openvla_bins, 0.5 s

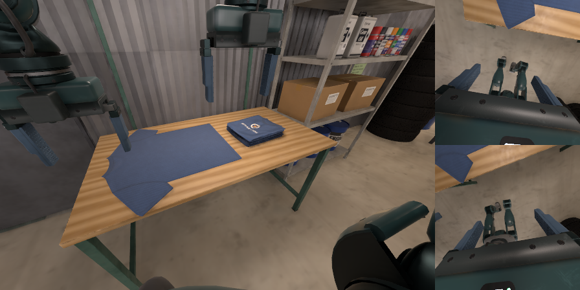R 42 -105 291, 0 82 57, 94 -19 28, 110. L -237 10 274, 0 82 57, 94 -20 28, 110. Base. Head -20 34. Camera 1341, 0 -82 -57

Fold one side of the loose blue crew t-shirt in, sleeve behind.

128 128 128 128 128 128 255 128 128 128 128 128 128 255 182 65 134 128 128
